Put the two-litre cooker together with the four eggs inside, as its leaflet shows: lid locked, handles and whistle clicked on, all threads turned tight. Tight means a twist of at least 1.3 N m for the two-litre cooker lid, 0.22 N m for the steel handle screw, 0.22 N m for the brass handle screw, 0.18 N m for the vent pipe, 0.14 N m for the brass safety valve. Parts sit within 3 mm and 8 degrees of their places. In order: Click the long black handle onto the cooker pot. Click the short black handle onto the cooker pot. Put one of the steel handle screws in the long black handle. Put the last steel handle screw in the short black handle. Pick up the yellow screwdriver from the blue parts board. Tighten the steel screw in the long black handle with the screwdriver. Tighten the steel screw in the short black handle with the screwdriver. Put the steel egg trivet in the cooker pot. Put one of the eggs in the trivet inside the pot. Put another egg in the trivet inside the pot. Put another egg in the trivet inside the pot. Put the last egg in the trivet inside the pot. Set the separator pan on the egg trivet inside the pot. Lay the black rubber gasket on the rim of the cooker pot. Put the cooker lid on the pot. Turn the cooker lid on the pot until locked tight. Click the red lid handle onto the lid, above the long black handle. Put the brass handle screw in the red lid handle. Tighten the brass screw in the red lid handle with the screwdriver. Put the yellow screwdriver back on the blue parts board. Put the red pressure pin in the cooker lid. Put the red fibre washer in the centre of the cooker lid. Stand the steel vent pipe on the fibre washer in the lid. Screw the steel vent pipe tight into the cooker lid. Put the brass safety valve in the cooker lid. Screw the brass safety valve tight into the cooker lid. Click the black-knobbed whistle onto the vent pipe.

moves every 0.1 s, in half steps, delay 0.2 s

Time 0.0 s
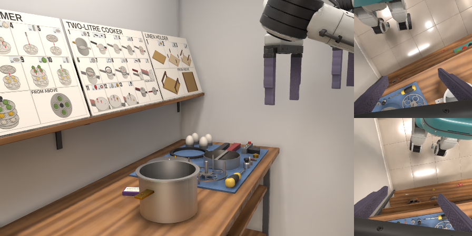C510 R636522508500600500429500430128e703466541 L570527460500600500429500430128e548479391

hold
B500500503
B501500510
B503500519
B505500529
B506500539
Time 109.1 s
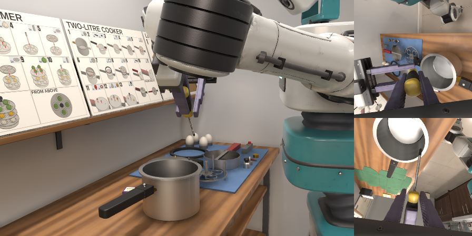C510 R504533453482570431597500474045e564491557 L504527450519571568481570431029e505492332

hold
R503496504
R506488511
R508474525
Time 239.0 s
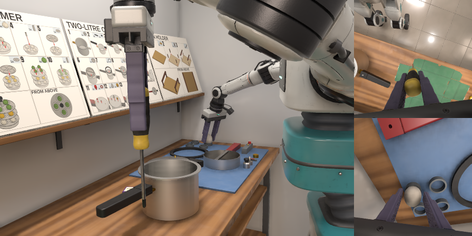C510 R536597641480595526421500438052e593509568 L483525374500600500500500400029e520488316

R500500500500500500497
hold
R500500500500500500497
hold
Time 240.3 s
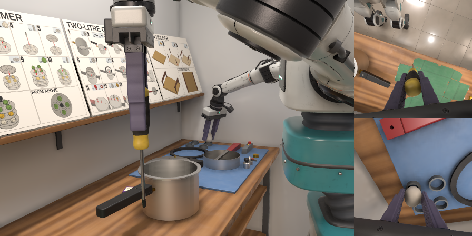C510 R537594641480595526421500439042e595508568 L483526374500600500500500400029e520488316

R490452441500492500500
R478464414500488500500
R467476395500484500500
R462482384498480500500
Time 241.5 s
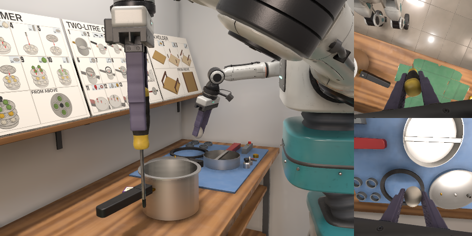C510 R519575580472594518447501416042e613505567 L483525374500600500500500400029e520488316

R463486378498480498500
R461484380498480500500
R461482378498480500500e429468496
R463482378498480500500
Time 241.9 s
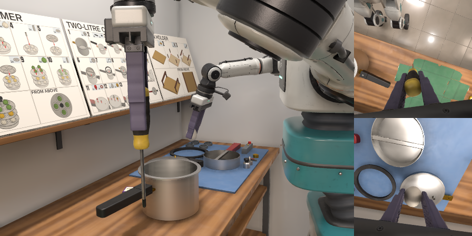C510 R510571553470594514460501409042e603501568 L483525374500600500500500400029e520488316

R461480380498480500500
R461482380498480500500
R461482380500478500500e407468468
R463484378500478500500e406470461
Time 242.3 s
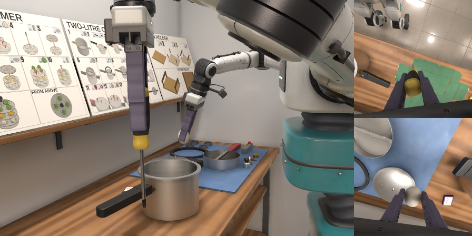C510 R502567527469595509474500404042e585495566 L483525374500600500500500400029e520488316

R461482380498480500500e406472450
R463486380498480500500e409478444
R461488380498480500500e412482435
R463494378498480500500e415488429
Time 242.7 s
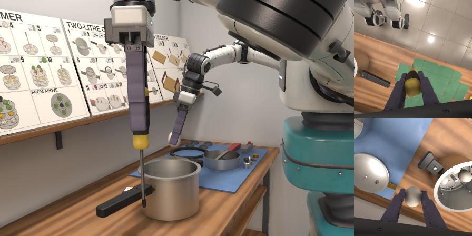C510 R493563501468595504489501401042e564488557 L483525374500600500500500400029e520488316

R461498382498480502500e423494426
R467504395498482502500e436500430
R474508413498484500500
R482510442500490500500
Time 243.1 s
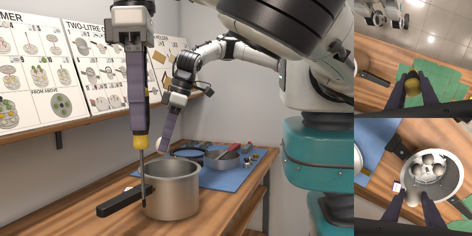C510 R485563475468595499503501400042e545485541 L483526374500600500500500400029e520488316

R489510467500494502500
R496504486
hold
R500500500498500500500
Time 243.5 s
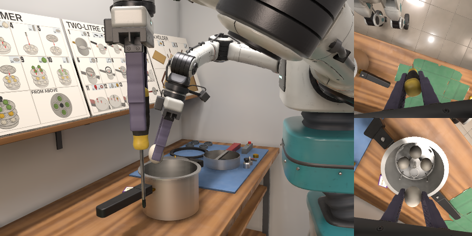C510 R482565463468595497510501401042e537486531 L483526374500600500500500400029e520488316

hold
R498500502
R498500502
R496504503
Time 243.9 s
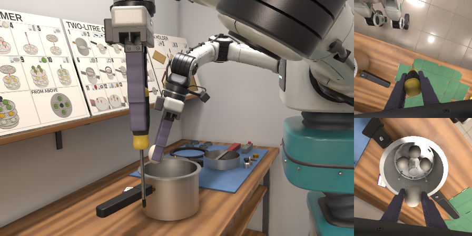C510 R482565463468595497510500401042e537487531 L483526374500600500500500400029e520488316

R495512505
R497520505500502500500
R498526502
R500530500
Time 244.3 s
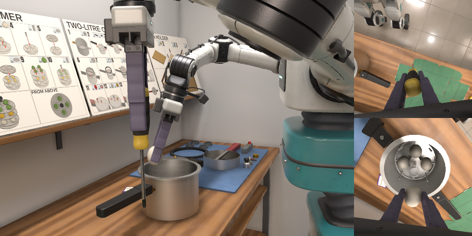C510 R481566464468595497510500401042e537488531 L483526374500600500500500400029e520488316

R500536500
R500542500
R500548500e493520495
R500552500e493522495
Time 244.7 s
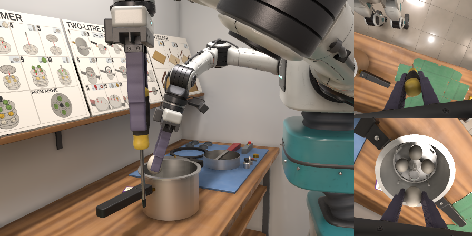C510 R481574464468595497509500400042e536491531 L483525374500600500500500400029e520488316

R500554500e493526495
R500558500e493530495
R500556500e493530493
R502550500
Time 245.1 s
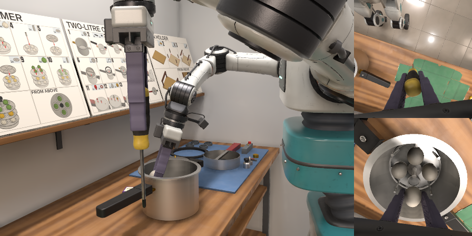C510 R481586464468595497510500400042e534497530 L483526374500600500500500400029e520488316

R502538500
R500526500
R500516500
R500508500
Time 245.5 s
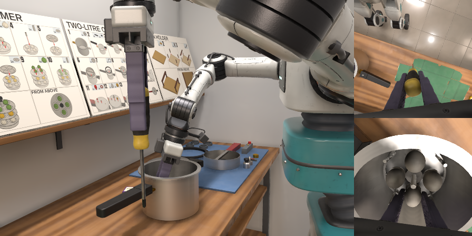C510 R481595464468595497509500400042e533503529 L483525374500600500500500400029e520489316

hold
R500502498
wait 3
R500502500498500500509
hold
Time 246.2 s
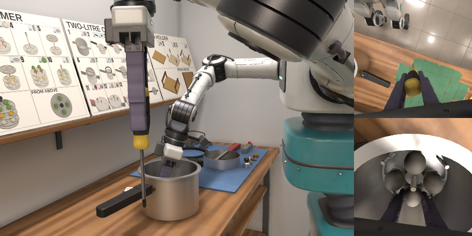C510 R481597464468595497509500400042e533504528 L483525374500600500500500400029e520488316

hold
hold
hold
hold
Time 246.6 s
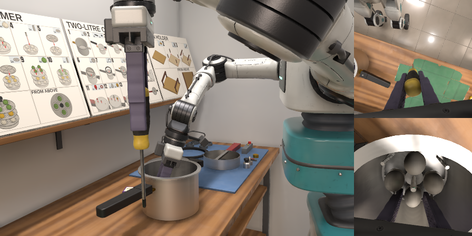C510 R481597464467594496509499400051e533504529 L483526374500600500500500400029e520489316

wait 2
R500492500
R500480500
R500462500
R500448500
R500438500e504460501
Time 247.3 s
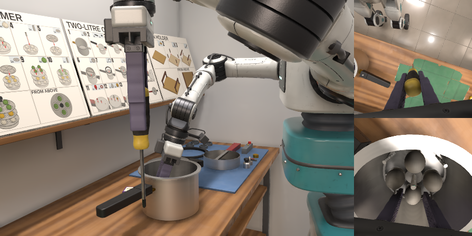C510 R481594464467594496509499400051e533503529 L483525374500600500500500400029e520489316

R500432500
R501428504
R503428508502504498500
R513436524501514496500
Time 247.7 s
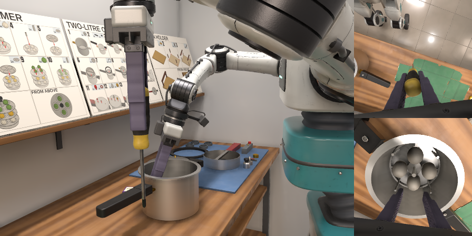C510 R481580464467594496509499400051e535495530 L483526374500600500500500400029e520488316

R528448545499528496500
R544468573499544494500e538472541
R557486593499556490497e545478546
R565498604498564488500e554488557
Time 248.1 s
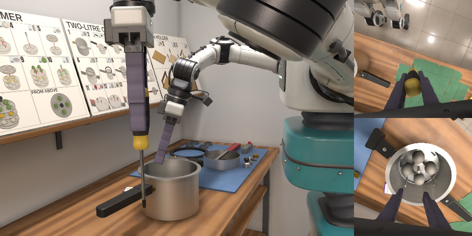C510 R485567471469595501494499400051e539488535 L483526374500600500500500400029e520488316

R567504608496568488500e561496558
R569510608496568488500
R571514607494568489500
R569518606493568491497
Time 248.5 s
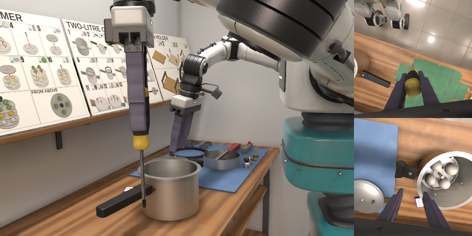C510 R499567493479597511448498414048e551485547 L483526374500600500500500400029e520488316

R569522604493566491500
R571526603493566493497e593524546
R569528602493566495500
R566528600491566495497
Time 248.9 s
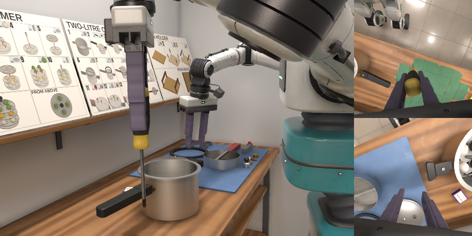C510 R514571516492599512413499450042e569490560 L483525374500600500500500400029e520488316

R566530600491566495500
R564528600492566497497
R562526598492564499500
R557524589492558501500
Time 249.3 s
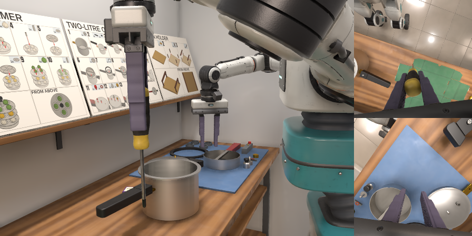C510 R529577538500600507400500499036e592498567 L483526374500600500500500400029e520488316

R549522576494552501500
R534514554496538501500
R521508533498522500500
R510504517
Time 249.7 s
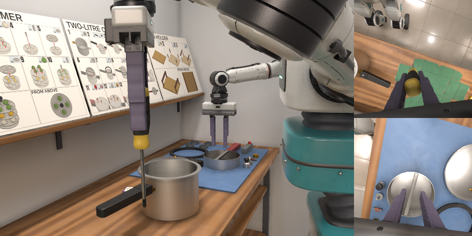C510 R541582556500600500408500540036e613505567 L483525374500600500500500400029e520488316

hold
hold
R500500498500500500500
R500502498
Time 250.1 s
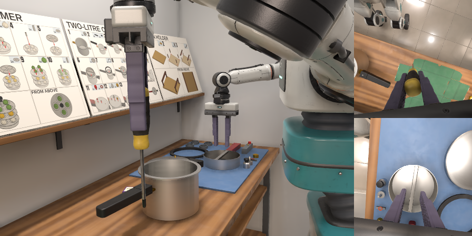C510 R542583559500600499411500546036e617506566 L483526374500600500500500400029e520488316

R500508500
R500516500
R500526500
R498536500502500502500
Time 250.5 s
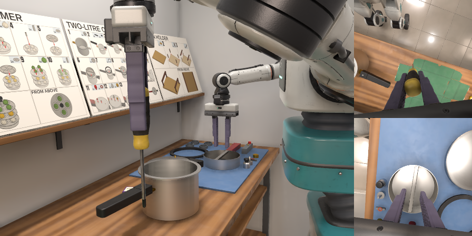C510 R542584559500600499411500546036e617506566 L483525374500600500500500400029e520488316

R498538500
R500534500
R500528500
R500522502
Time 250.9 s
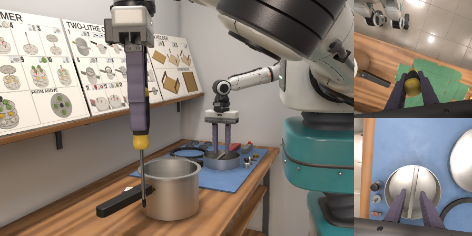C510 R542591559500600500411500546036e615506566 L483525374500600500500500400029e520488316

R502516502
R500510500
hold
hold
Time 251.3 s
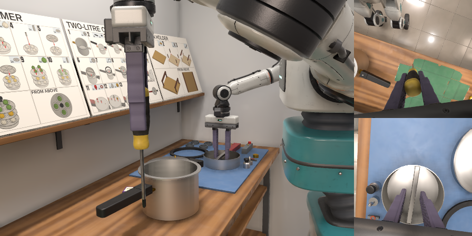C510 R542596559500600500411500546036e614506567 L483525374500600500500500400029e520488316

R500500500500500500464
hold
hold
hold
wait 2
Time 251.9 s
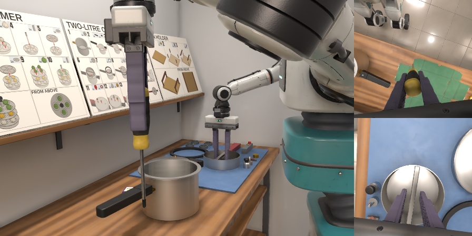C510 R542596559500600500411499546023e614506567 L483525374500600500500500400029e520488316

hold
hold
R500488500
R500476498500498500500
R497454492500494500500
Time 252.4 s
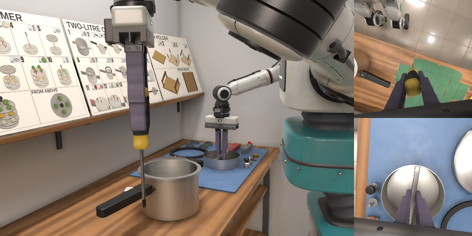C510 R542596559500600500411500546011e614506567 L483526374500600500500500400029e520488316

R492434485500486500500
R481426464500466498500
R467430440500446498500
R454440417500426500500e434468507 Le500502500
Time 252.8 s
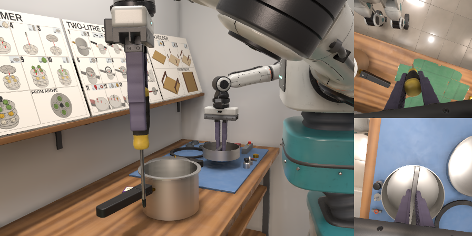C510 R541585557499600500407499538011e616506566 L483525374500600500500500400029e520488316

R446448402500410500500
R441450397500404500500
R442456391500402498500
R442458391498402500500
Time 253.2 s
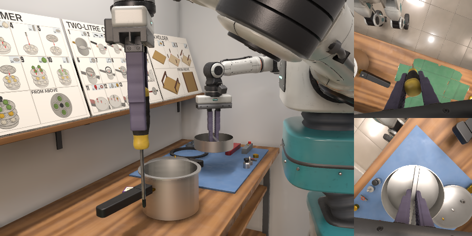C510 R531572538500600501402500479011e602500568 L483525374500600500500500400029e520488316

R441460391498402500500e393458468
R441466391498400500500e391460457
R438476389498398500500e392470448
R438486387498398500500e393480438
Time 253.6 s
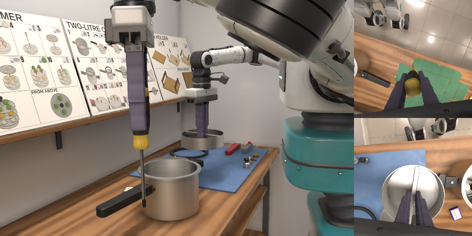C510 R518563515501600501443501418011e578490563 L483525374500600500500500400029e520488316

R438492387500398502500e395488428
R438496387500396502500e402498421
R438500389498396500500e412506417
R444502399498406500500e426510419
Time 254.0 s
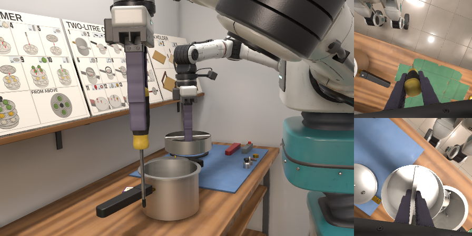C510 R505560490501600501517501402011e554485549 L483526374500600500500500400029e520488316

R449502412498420502500e441512427
R463504438498442502500e463510449
R477502463498464502500
R488502486500484502500
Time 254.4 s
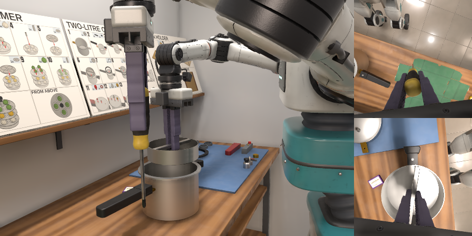C510 R493561469501600500575499433011e537487531 L483525374500600500500500400029e520488316

R496500499500496502500
hold
hold
hold
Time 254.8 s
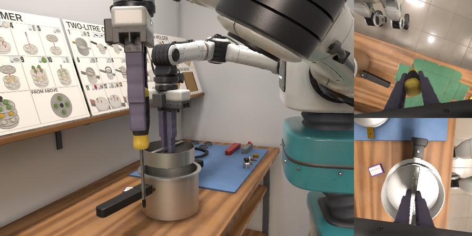C510 R491561465500600500582500442011e534488527 L483526374500600500500500400029e520488316

hold
R500502500
R502508500
R502516500500498500500
R502522500
R500532502
